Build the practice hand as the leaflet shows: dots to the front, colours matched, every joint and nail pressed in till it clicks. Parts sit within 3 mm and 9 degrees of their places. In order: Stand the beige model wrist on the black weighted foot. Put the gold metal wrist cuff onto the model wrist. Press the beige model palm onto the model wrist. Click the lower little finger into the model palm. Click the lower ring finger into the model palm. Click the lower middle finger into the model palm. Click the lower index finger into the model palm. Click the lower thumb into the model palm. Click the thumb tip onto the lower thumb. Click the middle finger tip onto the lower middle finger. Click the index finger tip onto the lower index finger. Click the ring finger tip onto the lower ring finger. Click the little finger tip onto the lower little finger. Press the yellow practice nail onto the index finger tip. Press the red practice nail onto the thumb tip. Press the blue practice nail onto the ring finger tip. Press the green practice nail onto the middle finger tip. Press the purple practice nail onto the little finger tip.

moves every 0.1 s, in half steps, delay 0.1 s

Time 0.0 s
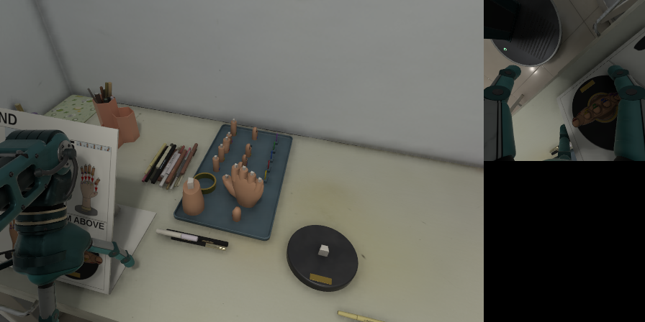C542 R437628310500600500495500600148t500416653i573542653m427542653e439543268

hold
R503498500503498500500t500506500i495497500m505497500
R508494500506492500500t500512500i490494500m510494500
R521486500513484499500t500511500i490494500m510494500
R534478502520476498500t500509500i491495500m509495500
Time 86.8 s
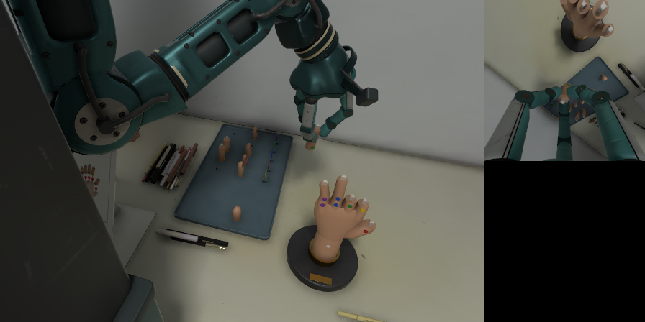C542 R540581359511599505401511505011t500486651i511507652m487507652e464545322

R548464403494546499500i472486479m528485479
R538472416494540499500i472486479m528485479
R521484434494532499500i472486479m528485479
R506496448497524498500i472486479m529485479
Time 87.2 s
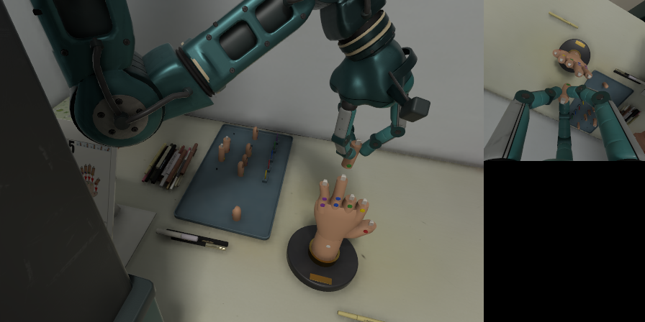C542 R549573339511599499407511535011t500486651i511507652m487507652e470545325

R498508467498516499500i472486479m529485479
R497514480i472486479m529485479
R499512493498504499500i472486479m529486479
R501508498i472486479m529486479
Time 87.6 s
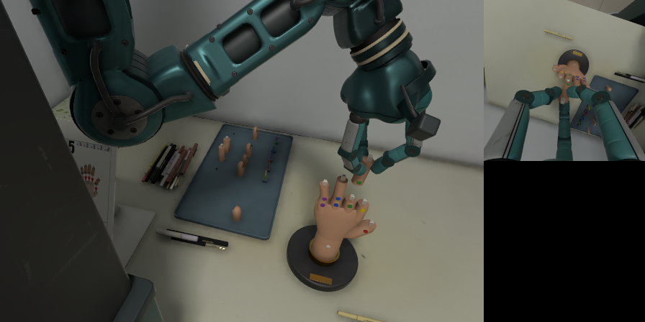C542 R550574332511599496412512546011t500486651i511507652m488507652e470545325

R502504501i472486479m529486479
R502504501i472486479m529486479
Ri471486479m529486479
R500500500i471486479m529486479
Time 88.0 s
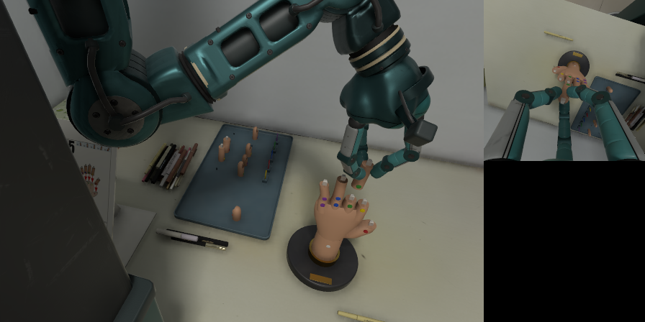C542 R550575331511599495413512547011t500486651i511507652m487507652e469545325

Ri471486479m529486479
Ri471486479m529486479
Ri471486479m529486479
R498502499498500499500i471487479m529486479
R497504501i471487479m529486479
R496506500499502497500i471487479m529486479
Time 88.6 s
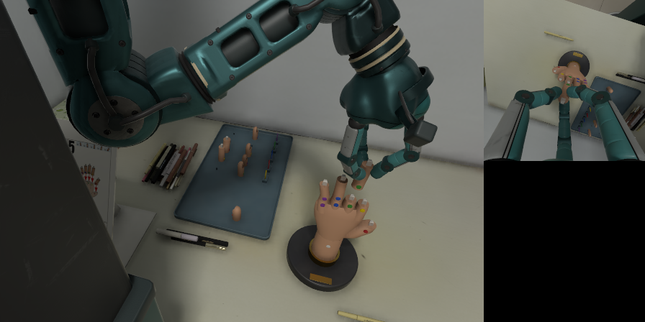C542 R550575331512599495413513547011t500486651i511506652m487507652e469545325

R496506500500502496500i471487479m529486479
R497508501i471487479m529486479
R499510502i471487479m529486479
R500510500i471487479m529486479
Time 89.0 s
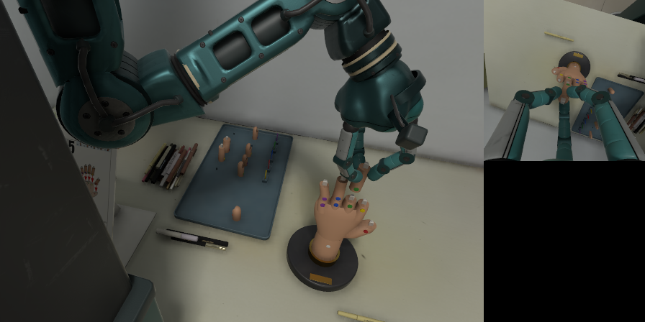C542 R549577331514599495413515548011t500486651i511507652m487507652e467545324

R500510500i471487479m529486479
R500512500i471487479m529486479
R500512500i471487479m529486479
R500510500i471487479m529486479
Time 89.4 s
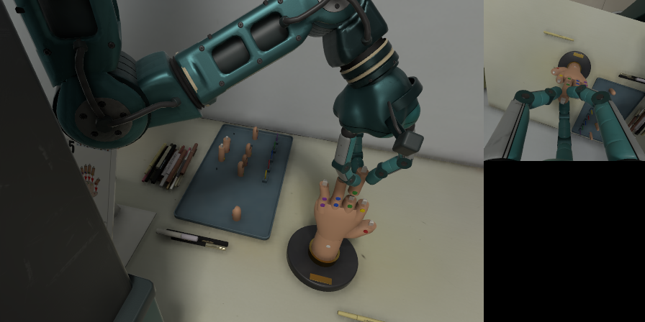C542 R549579331514599495413515548011t500486651i511507652m487507652e466545324

R500510500i471487479m529486479
R500512500i471487479m529486478
R500512500i471487479m529486478
R500510500i471487480m529486479
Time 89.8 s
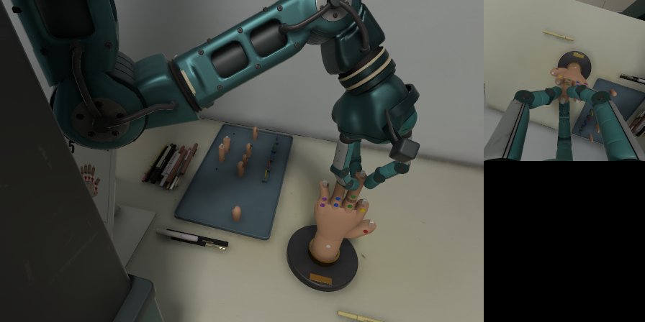C542 R549581331514599495413515548011t500486651i511507652m487507652e466545324

R498510499i471487479m529487479
R498512499i471487479m529487479
R498516499i471487479m529487479
R500518500i471488480m529487480
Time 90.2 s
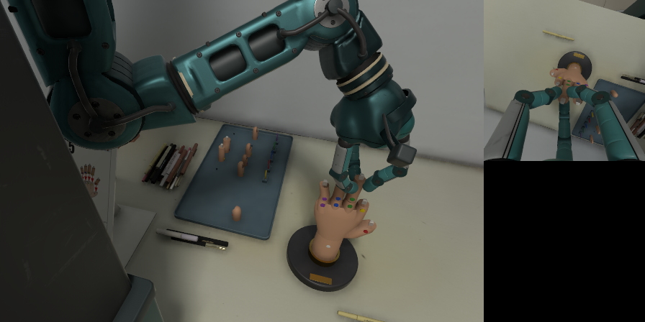C542 R549583331514599495413515548011t500486651i511506652m488507651e465545324

R500522500i471488480m529487479
Ri471488480m529487479
R503502502500500500500t500519489m527484481
R502502501499500502500
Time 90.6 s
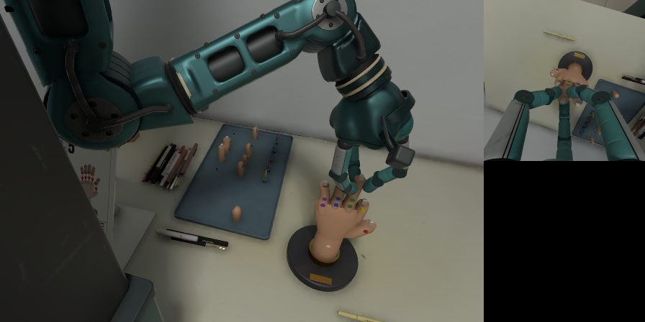C542 R549583331515599495414516548011t500487651i511506651m488507651e465545323

hold
hold
hold
hold
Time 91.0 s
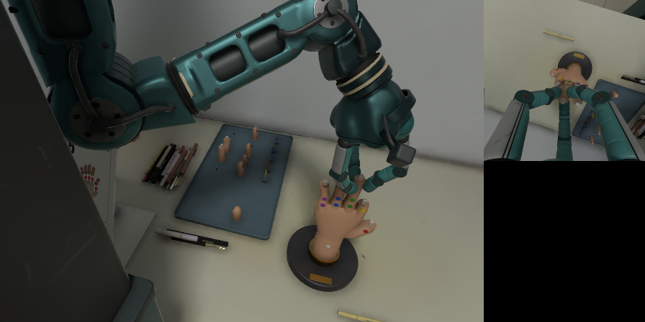C542 R549583331514599494413515548011t500487651i511506652m488507652e465545323

R502500501
hold
hold
hold
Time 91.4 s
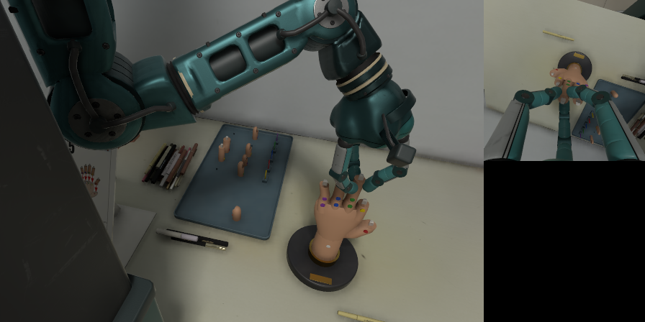C542 R549583331514599494413515548011t500487651i511507652m487507652e465545324

hold
Rt500511494i484491490m516491490
Rt500501499i498499499m502499499
Rt500499500i501500500m499500500
Rt500499500i501501500m499501500
Rt500498500i501501500m499501500
hold
Rm499501500
Rt500501500i500500499
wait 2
